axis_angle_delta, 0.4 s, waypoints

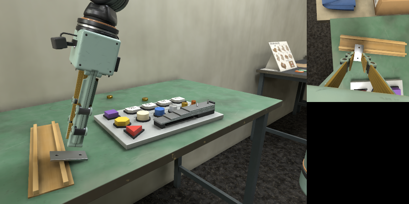R 756 -422 922, 28 -8 -96, -20 -98 2, 31. Base. Camera 891 67 1153, -58 -76 -31, -79 61 0

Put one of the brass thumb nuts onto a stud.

position: -10.3 0.2 4.5; rotation: 0.35 0.22 -0.91 0.6
base: 0.0 0.0 0.0
